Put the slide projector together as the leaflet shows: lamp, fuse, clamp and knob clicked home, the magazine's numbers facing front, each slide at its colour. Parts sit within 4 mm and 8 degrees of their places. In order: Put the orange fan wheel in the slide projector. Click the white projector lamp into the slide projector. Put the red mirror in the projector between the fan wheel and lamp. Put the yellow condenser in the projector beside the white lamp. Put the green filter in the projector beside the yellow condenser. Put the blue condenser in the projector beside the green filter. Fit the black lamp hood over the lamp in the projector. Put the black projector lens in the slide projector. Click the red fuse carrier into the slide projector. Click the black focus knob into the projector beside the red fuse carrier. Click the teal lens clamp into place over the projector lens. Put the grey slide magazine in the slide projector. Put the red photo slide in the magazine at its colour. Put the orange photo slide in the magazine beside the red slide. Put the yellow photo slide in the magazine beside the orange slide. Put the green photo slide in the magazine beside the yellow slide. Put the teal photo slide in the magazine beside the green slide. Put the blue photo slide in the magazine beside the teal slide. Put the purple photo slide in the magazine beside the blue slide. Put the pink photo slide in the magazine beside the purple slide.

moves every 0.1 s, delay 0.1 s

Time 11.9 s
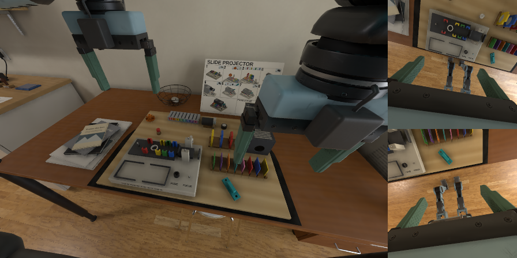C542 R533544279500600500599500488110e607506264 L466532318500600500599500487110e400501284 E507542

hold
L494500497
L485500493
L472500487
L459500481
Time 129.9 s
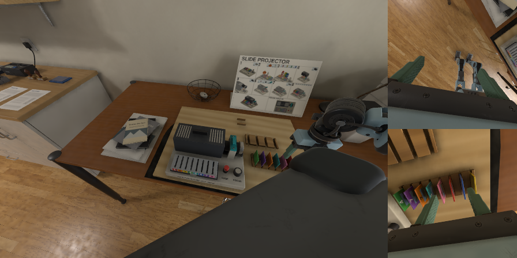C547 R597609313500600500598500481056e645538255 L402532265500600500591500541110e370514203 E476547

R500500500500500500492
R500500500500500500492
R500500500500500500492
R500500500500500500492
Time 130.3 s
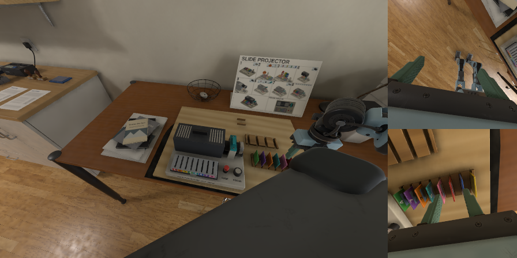C547 R597609313500600500598500481040e645538255 L402532265500600500591500541110e370514203 E476547

R500500500500500500492
R500500500500500500492
R500500500500500500492
R500500500500500500492
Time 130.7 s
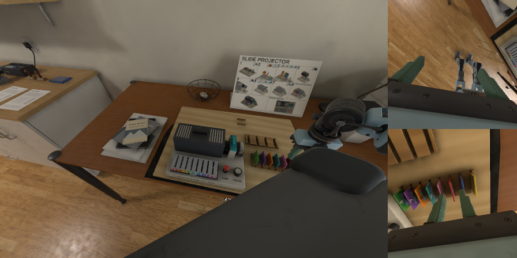C547 R597609313500600500598500481024e645538255 L402532265500600500591500541110e370514203 E476547

R500500500500500500492
R500500500500500500492
R500501500
R499506500500499499500
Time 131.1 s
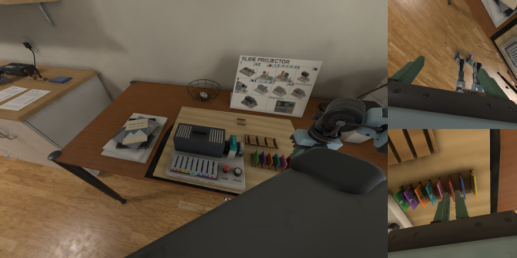C547 R597609313500600500598500481012e645538255 L402532265500600500591500541110e370514203 E476547

R499512499
R499515499
R499514499
R500508500
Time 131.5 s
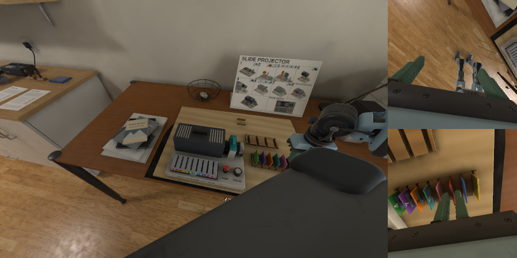C547 R597614313501600500598499482012e645538257 L402532265500600500591500541110e370514203 E476547

R500503500
hold
hold
R500500500500499500497
R500500500500499500497
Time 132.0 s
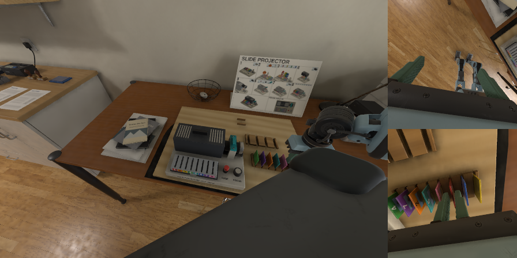C547 R596616313501600500598499481012e645538258 L402532265500600500591500541110e370514203 E476547

R500500500500500500497
hold
R500498500500500500497
R500490500
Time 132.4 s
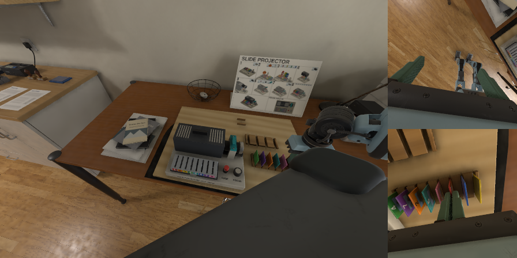C547 R596616313501600500598499482003e645538258 L402532265500600500591500541110e370514203 E476547

R500479500e501502493
R496464501e501503494
R487455502e500503503
R468461505501501500505e495505526
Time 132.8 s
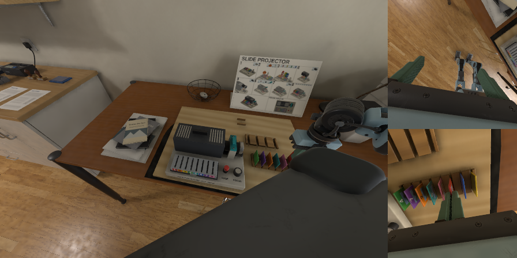C547 R596606313500600500598500482002e645538255 L402532265500600500591500541110e370514203 E476547

R449473508e490505548
R440481509501500500500e482507562
R437485508502500500500
R437485506503500501500
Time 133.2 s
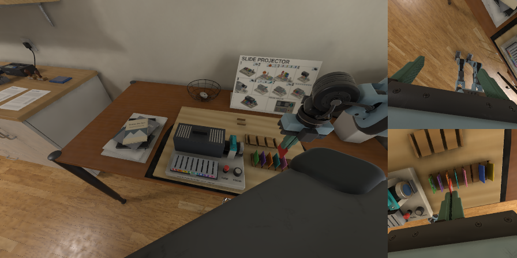C547 R576592315501600501598499482002e641541273 L402532265500600500591500541110e370514203 E476547

R437486502502500501500
R437485499502500501500e453501560
R437486496502500500500e446497556
R436488494503500500500e440495551
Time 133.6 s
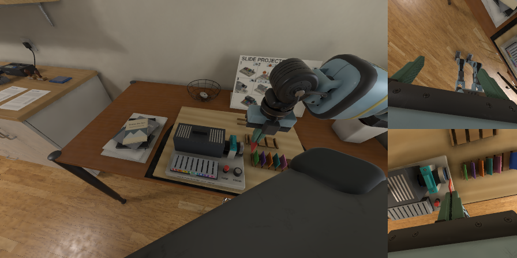C547 R549586317501600505598500482002e623543301 L402532265500600500591500541110e370513203 E476547

R435491494503500501500
R435498494502500501500
R436505493502500501500
R438515493
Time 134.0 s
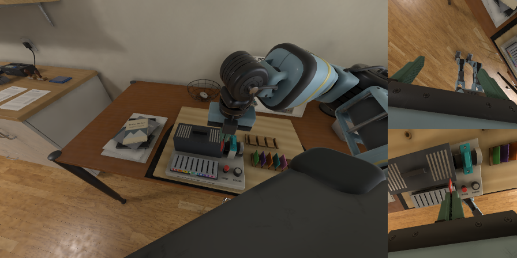C547 R521582314502600509598500482002e595541321 L402532265500600500591500541110e370514203 E476547

R441522493e438508512
R443527493
R448528494
R465527496
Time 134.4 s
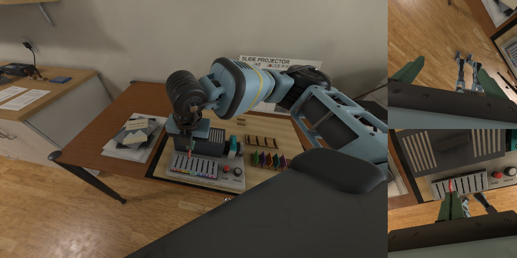C547 R494590311502599510598500481002e566545328 L402532265500600500591500541110e370514203 E476547

R483523498
R494514500
hold
hold
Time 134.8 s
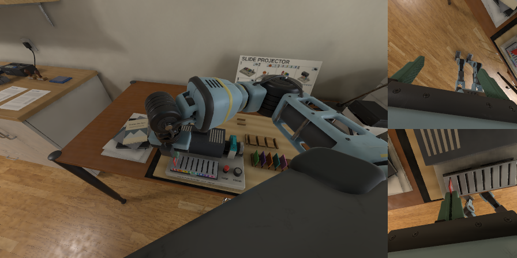C547 R484600310502599510598500482002e556550327 L402532265500600500591500541110e370514203 E476547

hold
R500502501
R500504502
R500506502500500499500
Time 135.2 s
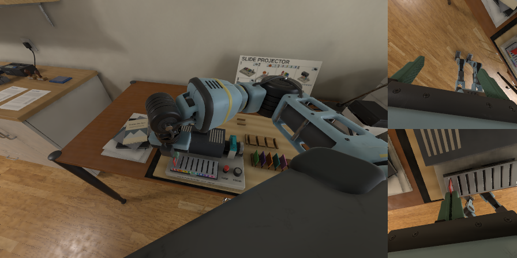C547 R484601311502599510598500482002e557551327 L402532265500600500591500541110e370514203 E476547

R500505501
R500504498
R499503496
R500503496
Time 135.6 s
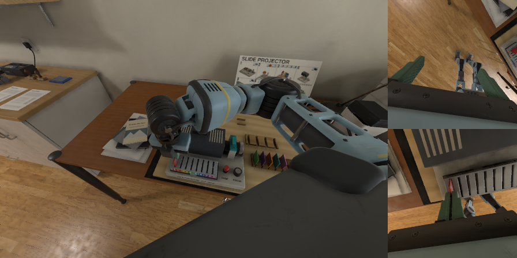C547 R484602311502599511598500482002e556552327 L402532265500600500591500541110e370514203 E476547

R500505498498500501500
R501508502495500501500
R501509503492500501500
R501510503493500501500
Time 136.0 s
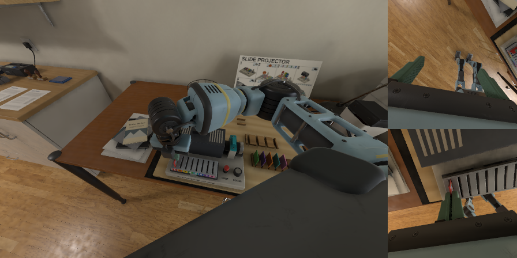C547 R484605311502600506598500482002e557553327 L402532265500600500591500541110e370514203 E476547

R500510503496500501500
R500506501
R500504500500500500500
hold
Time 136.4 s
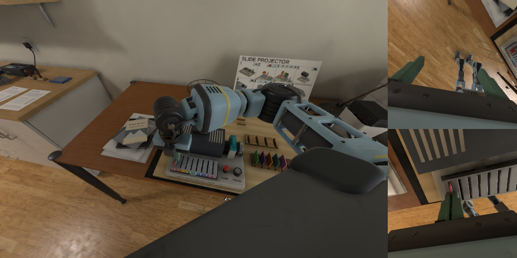C547 R484607312500600500598500482002e559556327 L402532265500600500591500541110e370514203 E476547

hold
R500506500
R500507500
R500509500
R500511500
hold
R500510500
R500507500
R500504500
R500503500
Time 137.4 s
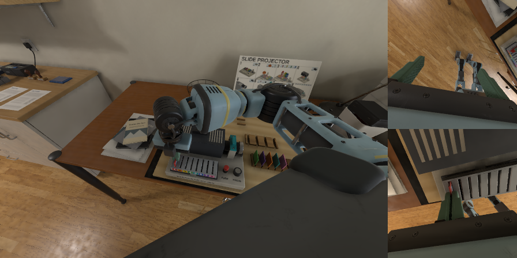C547 R484607312500600500598500482002e559556327 L402533265500600500591500541110e370514203 E476547

hold
hold
R500503500500500500510
hold
hold
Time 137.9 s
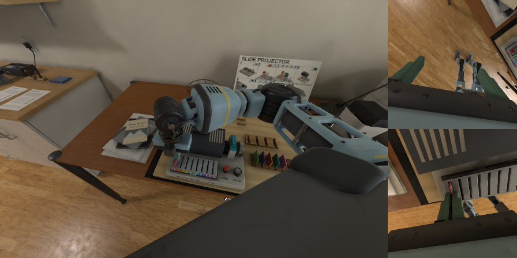C547 R484607312500600500598500482011e559556327 L402532265500600500591500541110e370514203 E476547

R500500500
R501494500
R501484500
R512476501
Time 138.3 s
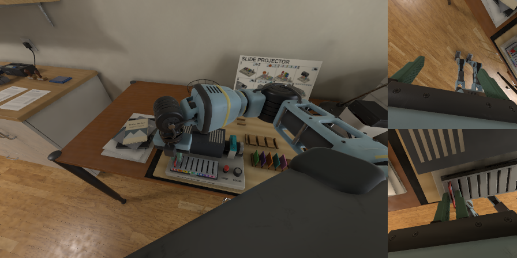C547 R484606312500600500598500482012e560556327 L402532265500600500591500541110e370514203 E476547

R531473502
R547476504
R557482504
R561487503500501499500e562489488
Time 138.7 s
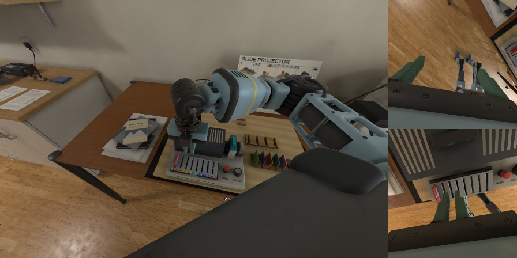C547 R499595313500600500598500482012e571550327 L402532265500600500591500541110e370514203 E476547

R562489504
R562493504
R563498503
R562505504
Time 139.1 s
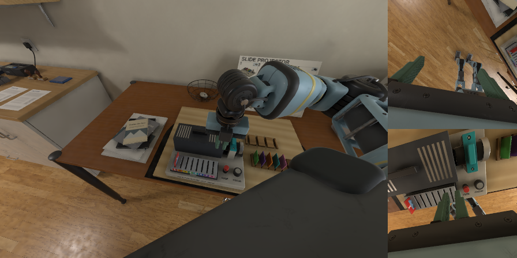C547 R527591314500600500598500481012e600547319 L402533265500600500591500541110e370514203 E476547

R560513504
R558518503500500499500
R559520503
R558522503
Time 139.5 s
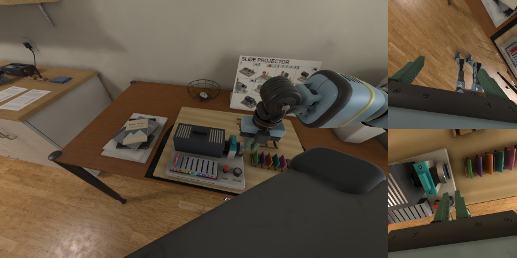C547 R553597315500600500598500481012e625546299 L402533265500600500591500541110e370514203 E476547

R557523503
R546524503e522493460
R531526502500500499500
R515525501
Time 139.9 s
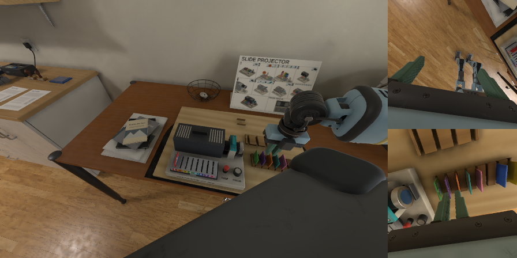C547 R575608317500600500598500481012e639541277 L402532265500600500591500541110e370513203 E476547

R505521500
R501515500
hold
hold
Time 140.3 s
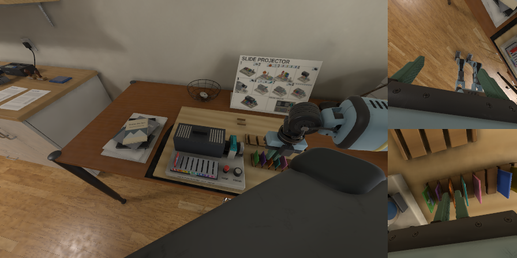C547 R578616317500600500598500481012e640542276 L402532265500600500591500541110e370513203 E476547

hold
hold
R499500500500500500497
R500500500500500500497
R500500500500500500497
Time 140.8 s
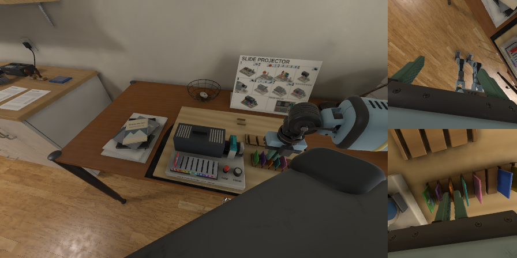C547 R577616317500600500598500481008e640542276 L402532265500600500591500541110e370514203 E476547

hold
R500499500500500500497
R500492500
R500481500
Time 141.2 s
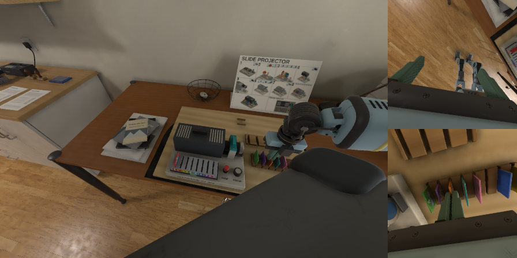C547 R578615317500600500598500481002e640542276 L402532265500600500591500541110e370514203 E476547

R498466500
R493456499
R475458499500500500505
R457466497501500500500
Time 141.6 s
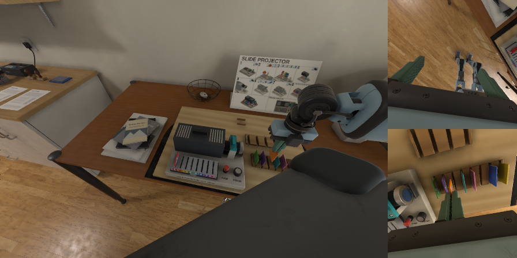C547 R575599317500600501598500481002e640540274 L402532265500600500591500541110e370514203 E476547

R446473497502500500500
R443479497502500500500e463506557
R442481496503500500500e455502557
R442481496503500500500e448499554
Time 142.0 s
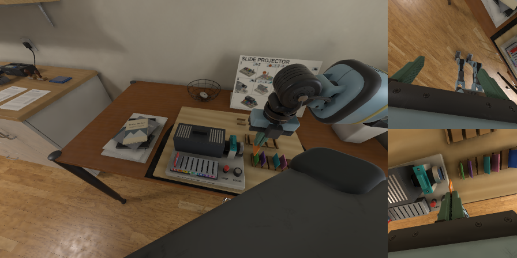C547 R551588315501600504598500481002e629544295 L402532265500600500591500541110e370514203 E476547

R441485495502500500500e443497549
R440489495503500501500
R440497495503499501500
R440506495502499500500
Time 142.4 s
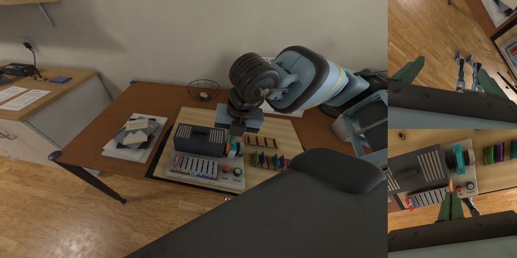C547 R526582313502600508598500481002e603543317 L402533265500600500591500541110e370514203 E476547

R442515495502500500500
R444522495e444508514
R447527495501499501500
R453528496
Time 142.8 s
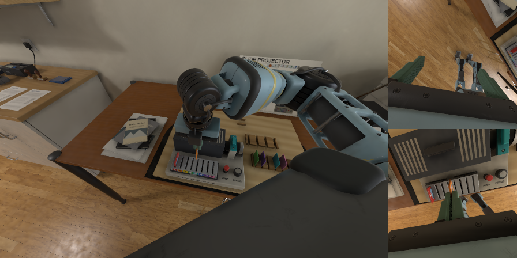C547 R500589311503599511598499481002e575545327 L402532265500600500591500541110e370513203 E476547

R469525497
R485521499
R495513500
hold
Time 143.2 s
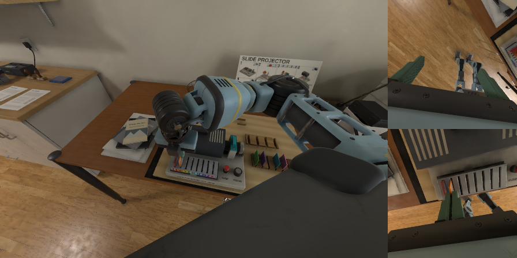C547 R489599310502599511598500482002e561550327 L402532265500600500591500541110e370513203 E476547

hold
hold
R501503501
R502506501
R502507501
